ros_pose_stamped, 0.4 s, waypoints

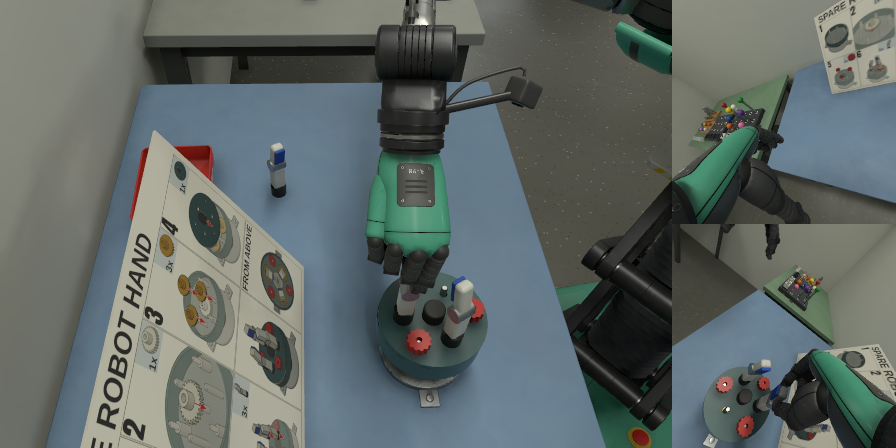R 555 -185 181, 1 1 -100, 67 75 1, 5, tips 15 32 124, 16 60 125, 7 44 63, -10 42 56, -22 41 51. L 543 178 242, 0 0 -100, -100 0 0, 96, tips 15 12 123, 21 -106 124, 4 -106 125, -12 -107 122, -28 -104 102. Base. Camera 849 8 686, -42 -46 -78, -75 66 2
right_pose: {position: {x: 0.5548, y: -0.1846, z: 0.1812}, orientation: {x: 0.356, y: 0.934, z: 0.007, w: 0.002}}
right_gripper: {position: 0.0053}
right_thumb: {thumb_x: 0.0147, thumb_y: 0.0316, thumb_z: 0.1240}
right_index: {index_x: 0.0156, index_y: 0.0597, index_z: 0.1254}
right_middle: {middle_x: 0.0068, middle_y: 0.0441, middle_z: 0.0634}
right_ring: {ring_x: -0.0103, ring_y: 0.0419, ring_z: 0.0561}
right_little: {little_x: -0.0218, little_y: 0.0414, little_z: 0.0512}
left_pose: {position: {x: 0.5427, y: 0.1776, z: 0.2419}, orientation: {x: 0.707, y: -0.707, z: 0.000, w: 0.000}}
left_gripper: {position: 0.0960}
left_thumb: {thumb_x: 0.0151, thumb_y: 0.0120, thumb_z: 0.1231}
left_index: {index_x: 0.0211, index_y: -0.1057, index_z: 0.1242}
left_middle: {middle_x: 0.0040, middle_y: -0.1062, middle_z: 0.1253}
left_ring: {ring_x: -0.0125, ring_y: -0.1069, ring_z: 0.1215}
left_little: {little_x: -0.0281, little_y: -0.1044, little_z: 0.1022}
base: {forward: 0.0000, left: 0.0000, turn_left: 0.000}

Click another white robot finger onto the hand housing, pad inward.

right_pose: {position: {x: 0.5544, y: -0.1865, z: 0.2137}, orientation: {x: 0.359, y: 0.933, z: 0.008, w: 0.003}}
right_gripper: {position: 0.0100}
right_thumb: {thumb_x: 0.0146, thumb_y: 0.0279, thumb_z: 0.1231}
right_index: {index_x: 0.0155, index_y: 0.0625, index_z: 0.1246}
right_middle: {middle_x: 0.0067, middle_y: 0.0441, middle_z: 0.0633}
right_ring: {ring_x: -0.0105, ring_y: 0.0421, ring_z: 0.0558}
right_little: {little_x: -0.0214, little_y: 0.0414, little_z: 0.0512}
left_pose: {position: {x: 0.5424, y: 0.1778, z: 0.2416}, orientation: {x: 0.707, y: -0.707, z: 0.000, w: 0.000}}
